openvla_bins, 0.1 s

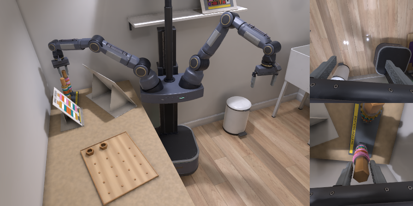R -677 -215 1643, 5 82 57, -87 32 -38, 38. L 636 -110 1299, 5 82 57, -100 9 -4, 110. Base. Camera 1730, -5 -82 -57

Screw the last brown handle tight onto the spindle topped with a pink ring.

128 127 128 126 95 105 87 128 128 128 128 128 128 255 128 128 128
